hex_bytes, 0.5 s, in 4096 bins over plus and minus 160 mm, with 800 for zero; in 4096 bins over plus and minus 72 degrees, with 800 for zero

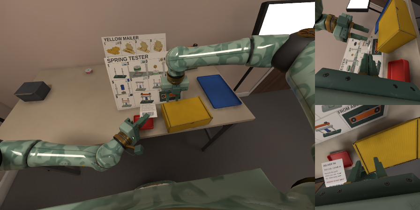R 71 425 361, 1 100 0, 99 -1 10, 35. L -49 432 262, 59 10 80, 0 99 -13, 0. Base. Head -9 53. Camera 586, 0 80 61, 100 0 0

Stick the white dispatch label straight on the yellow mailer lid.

800800800800800800AE8800800800800800800FFF80F1BA868800800
